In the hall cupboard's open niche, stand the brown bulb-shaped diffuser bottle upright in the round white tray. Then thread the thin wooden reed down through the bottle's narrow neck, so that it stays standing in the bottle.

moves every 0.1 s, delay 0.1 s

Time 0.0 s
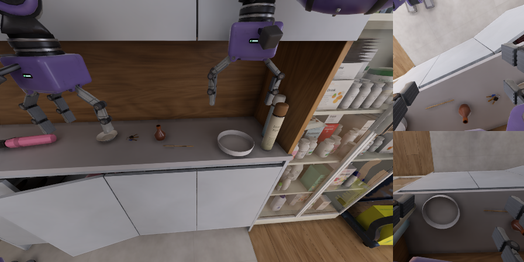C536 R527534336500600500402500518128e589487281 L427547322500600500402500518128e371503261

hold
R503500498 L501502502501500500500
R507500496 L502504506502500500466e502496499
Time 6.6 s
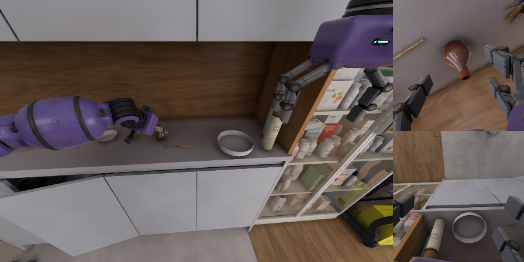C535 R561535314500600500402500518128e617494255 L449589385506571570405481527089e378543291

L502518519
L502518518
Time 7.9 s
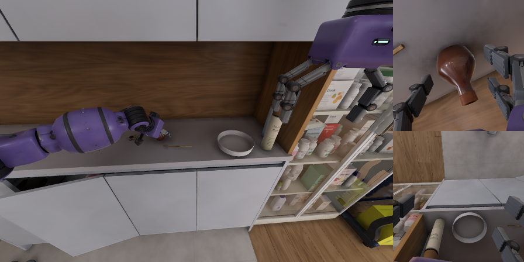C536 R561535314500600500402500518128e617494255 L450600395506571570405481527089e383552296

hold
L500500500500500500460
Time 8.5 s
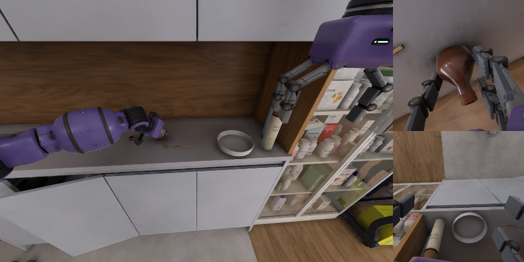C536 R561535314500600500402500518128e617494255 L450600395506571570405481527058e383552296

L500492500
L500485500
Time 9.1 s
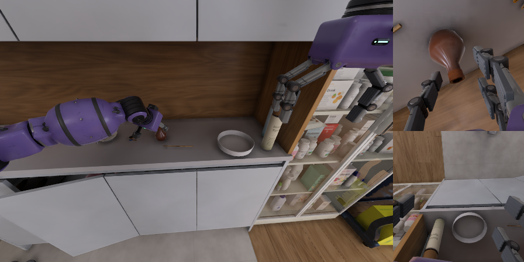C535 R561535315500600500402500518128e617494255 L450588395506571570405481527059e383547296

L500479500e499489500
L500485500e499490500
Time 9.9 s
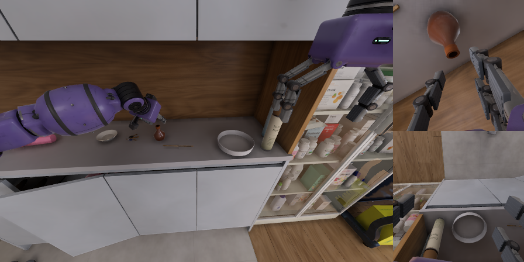C535 R561534314500600500402500518128e617494255 L450580395506571570405481527048e383543296

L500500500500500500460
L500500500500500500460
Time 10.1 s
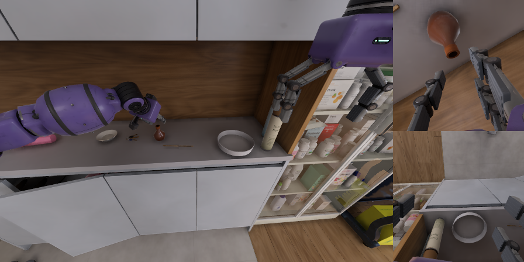C536 R561534314500600500402500518128e617494255 L450580395506571570405481527036e383543296

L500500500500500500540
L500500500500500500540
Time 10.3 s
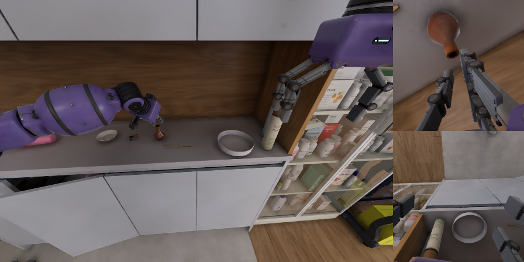C536 R561534314500600500402500518128e617494255 L450580395506571570405481527006e383543296

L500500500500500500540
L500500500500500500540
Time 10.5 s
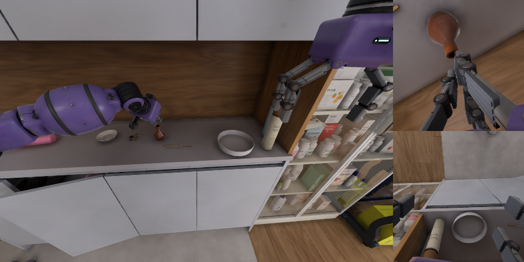C536 R561534314500600500402500518128e617494255 L450580395506571570405481527006e383543296

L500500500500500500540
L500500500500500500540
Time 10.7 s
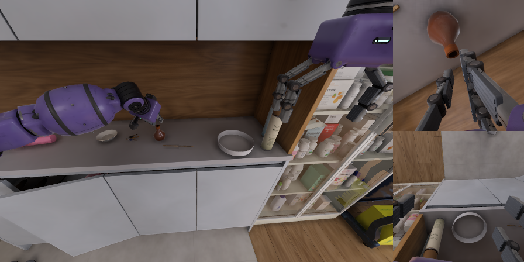C536 R561534314500600500402500518128e617494255 L450580395506571570405481527037e383543296

L500500500500500500540
L500500500500500500540
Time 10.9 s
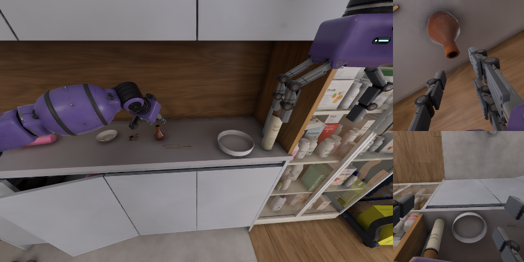C536 R561534314500600500402500518128e617494255 L450580395506571570405481527045e383543296

L500500500500500500540
L500500500500500500540
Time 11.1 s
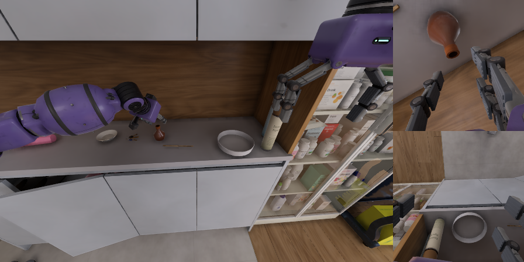C536 R561534314500600500402500518128e617494255 L450580395506571570405481527071e383543296

hold
hold
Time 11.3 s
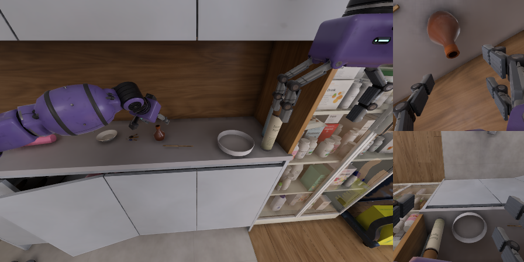C536 R561534314500600500402500518128e617494255 L450580395506571570405481527085e383543296

hold
hold
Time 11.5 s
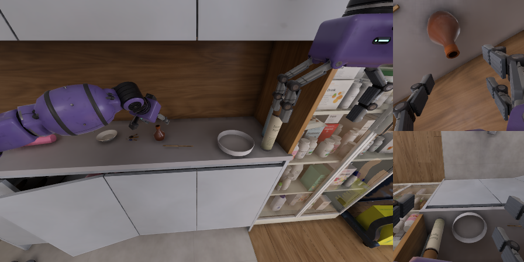C536 R561534314500600500402500518128e617494255 L450580395506571570405481527094e383543296

hold
hold
L500503500
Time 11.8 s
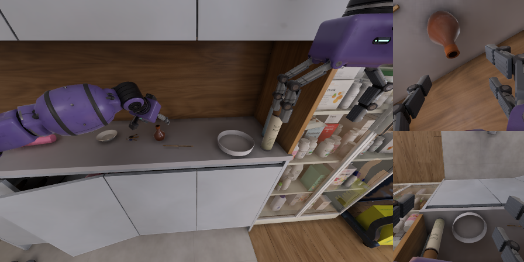C536 R561534314500600500402500518128e617494255 L450580395506571570405481527094e383543296

L500507500500500500496
L499513500
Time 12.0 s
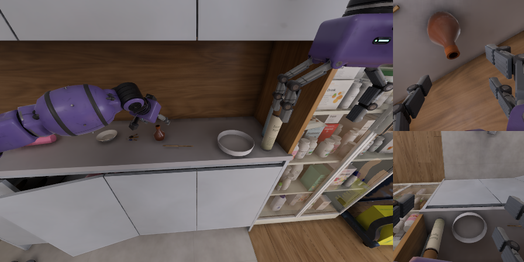C535 R561534314500600500402500518128e617494255 L450581395506571570405481527094e383543296

L499517499
L499522499
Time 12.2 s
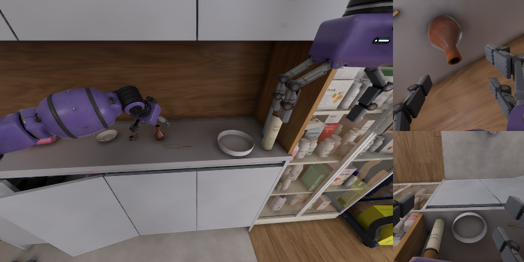C536 R561534314500600500402500518128e617494255 L450585395506571570405481527090e383545296

L499524500
L499525499
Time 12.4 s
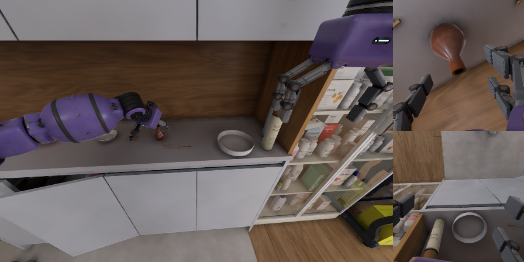C535 R561534314500600500402500518128e617494255 L450591395506571570405481527090e383547296

L500521499
L500516499
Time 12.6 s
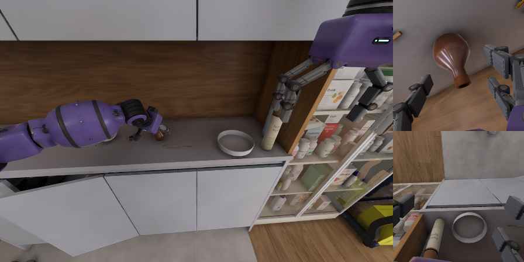C536 R561534314500600500402500518128e617494255 L450596394506571570405481527090e383549295

L500511500
L499507500
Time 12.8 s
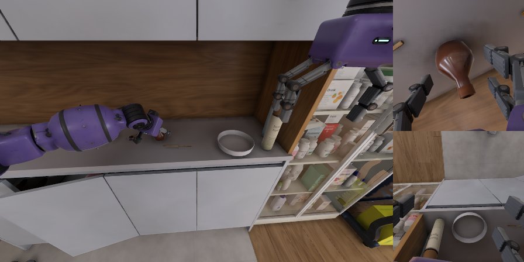C536 R561534314500600500402500518128e617494255 L450598394506571570405481527090e383550295

L499504500
hold
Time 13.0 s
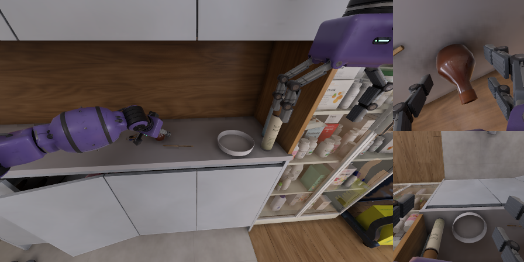C536 R561534314500600500402500518128e617494255 L450599394506571570405481527090e383551295

hold
L500500500500500500460
L500500500500500500460
L500500500500500500460
hold
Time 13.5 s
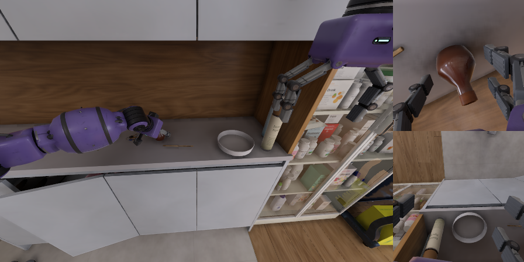C536 R561534314500600500402500518128e617494255 L450599394506571570405481527090e383551295

hold
L500500500500500500460
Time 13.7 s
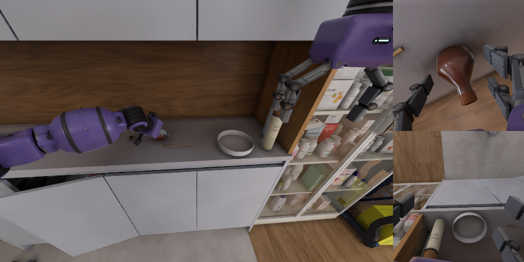C536 R561534314500600500402500518128e617494255 L450599394506571570405481527076e383551295

L500500500500500500460
L500500500500500500490
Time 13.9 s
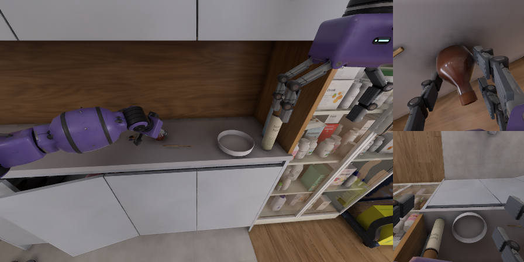C536 R561534314500600500402500518128e617494255 L450599394506571570405481527058e383551295

L500500500500500500490
L500497500500500500490
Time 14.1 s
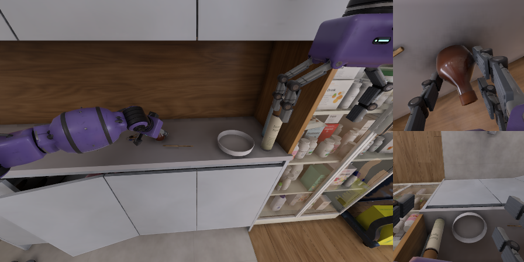C536 R561534314500600500402500518128e617494255 L450599394506571570405481527058e383551295

L500493500
L500485500
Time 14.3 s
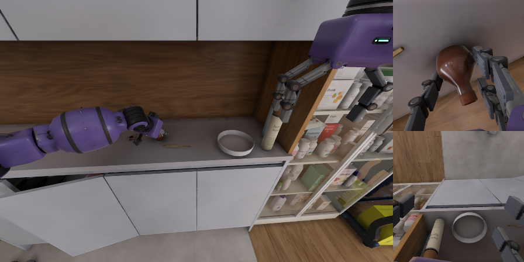C536 R561534314500600500402500518128e617494255 L450599394506571570405481527057e383550295

L500479500
L500474500
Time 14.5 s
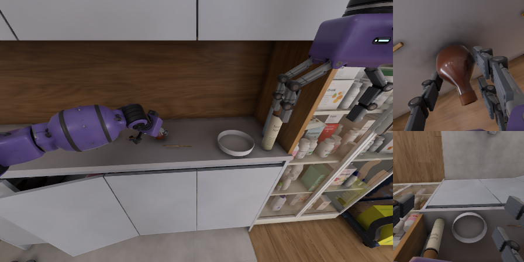C536 R561534314500600500402500518128e617494255 L449595394506571570405481527057e382548295

L500472500e498484500
L501473500
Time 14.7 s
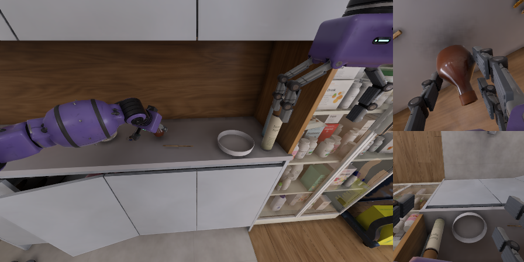C536 R561534314500600500402500518128e617494255 L449589394506571570405481527057e382545295

L500478500
L500484500
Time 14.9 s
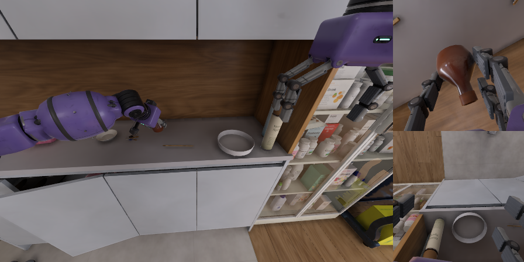C536 R561534314500600500402500518128e616494255 L450583394506571570405481527057e382543296

L500490500
hold
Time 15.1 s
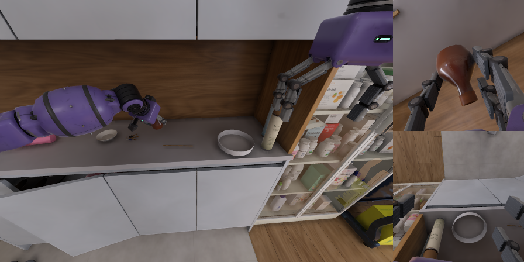C536 R561534314500600500402500518128e616494255 L450580394506571570406481527057e382542296

hold
hold
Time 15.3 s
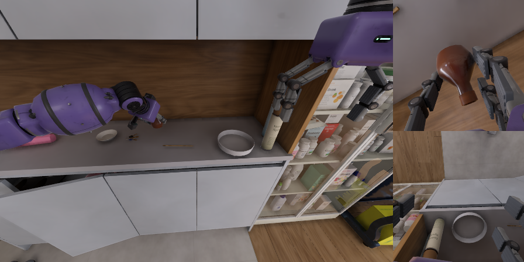C536 R561534314500600500402500518128e616494255 L450580394506571570406481527057e382542296

L505500499500501500500
L512499497500502500500
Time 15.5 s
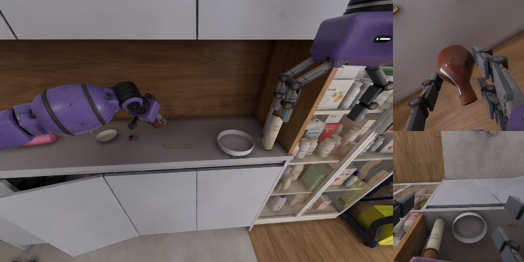C536 R561534314500600500402500518128e617494255 L450580394506571570406481527057e383542296

L523499496500503500500
L532500495500505500500
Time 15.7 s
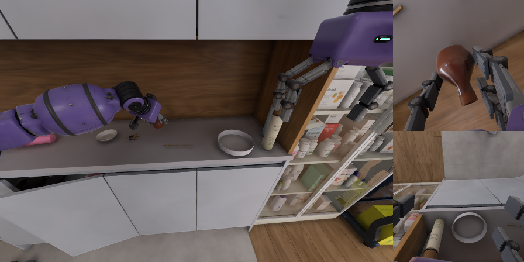C536 R561534314500600500402500518128e617494255 L453579394507571570406481529057e384543298

L541500493500506500500
L549499491500508499500
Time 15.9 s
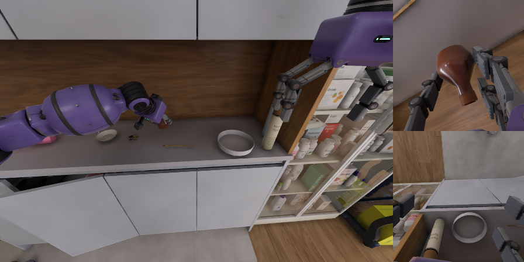C536 R561534314500600500402500518128e616494255 L461580392510571570407481533057e388546301

L553499490500508500500e523508519
L553499491501508500500
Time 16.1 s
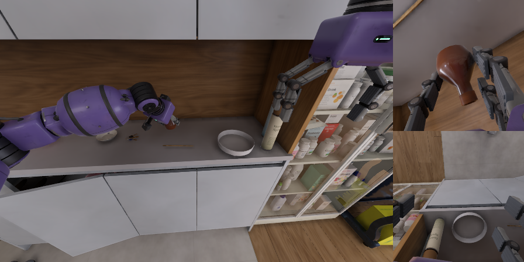C536 R561534314500600500402500518128e617493255 L473580390515571569409482538057e394548306

L553500490500508500500
L552501490500508499500
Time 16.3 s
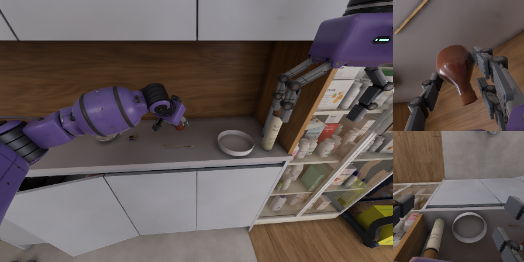C535 R561534314500600500402500518128e617494255 L484580388519571568412481544057e400550310

L552499491500508499500
L553499490500509500500e533505517
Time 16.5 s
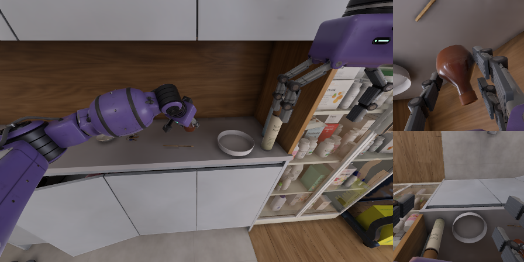C536 R561534314500600500402500518128e617494255 L496580386523571567415482549057e407553314

L553499490500508500500e535503516
L552500490500508500500e535504514
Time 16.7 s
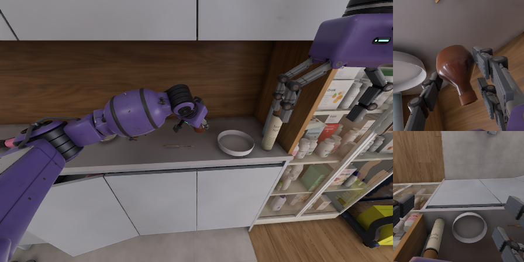C536 R561534314500600500402500518128e617494255 L508580384527571565418482555057e415553318

L552500490500508500500e537503513
L551500491500508499500e536503511
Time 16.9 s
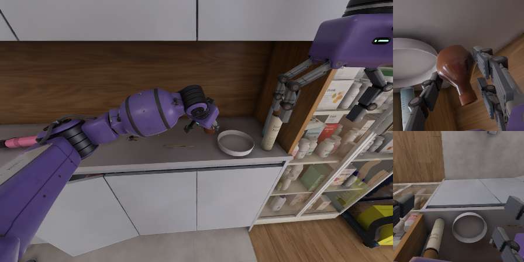C536 R561534314500600500402500518128e617494255 L520580382531571563422482559057e424554321

L547503491501507499500
L541508492501506500500
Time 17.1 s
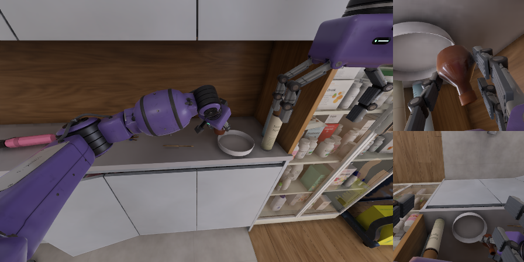C536 R561534314500600500402500518128e616494255 L531580380535571561425482564057e431555323

L532515494500505500500
L523521495500503499500
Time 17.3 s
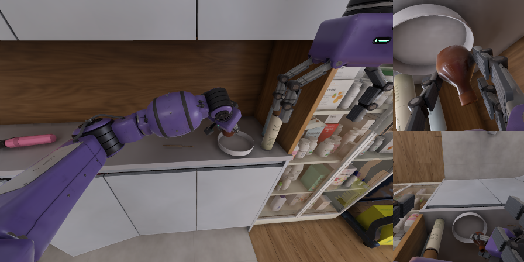C536 R561534314500600500402500518128e616494255 L540583379537571560428481567057e437557324

L514524497500502499500
L507523498
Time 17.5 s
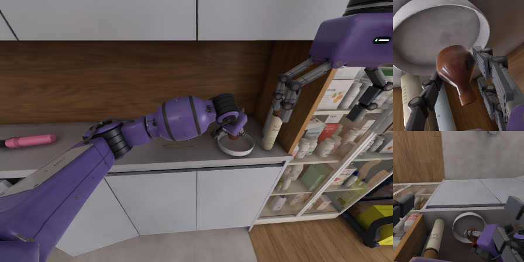C536 R561534314500600500402500518128e616494255 L544588378539571559429482568057e440560323

L503518499
L501512500
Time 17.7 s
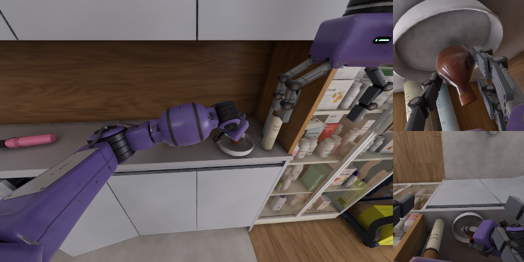C536 R561534314500600500402500518128e617494255 L546593377539571559430482569057e440563323

L500507500
L500503499
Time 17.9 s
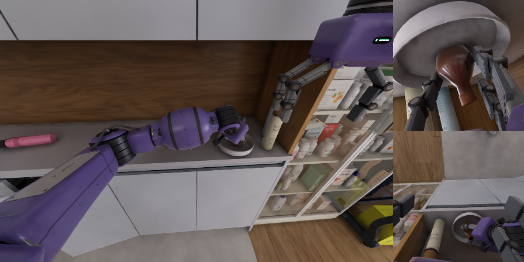C536 R561534314500600500402500518128e617494255 L546595378539571559429482569058e440564322

hold
hold
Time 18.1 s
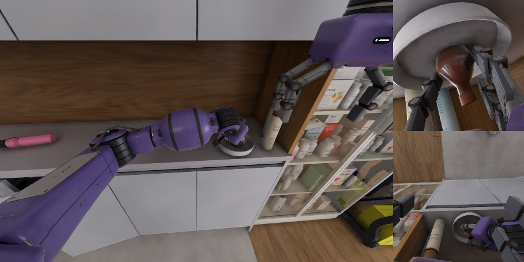C535 R561534314500600500402500518128e617494255 L546595378539570559430482569057e440564323

hold
L500503500500499500528
Le500497501
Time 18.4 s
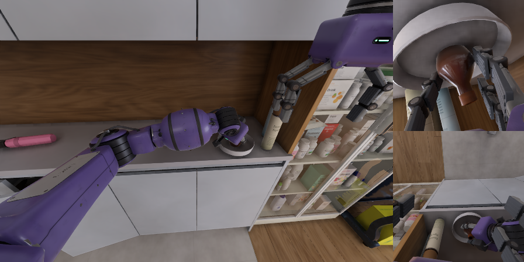C535 R561534314500600500402500518128e617494255 L546595378539570559429481568057e440564322

L500503500499500500500
hold
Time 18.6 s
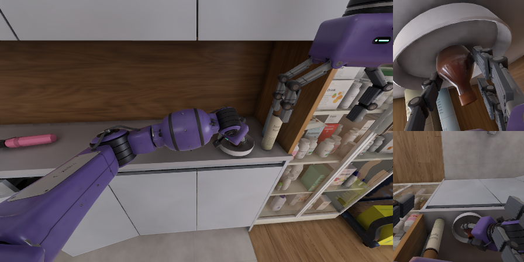C535 R561534314500600500402500518128e617494255 L546596378539570560429481568063e440563323

hold
hold
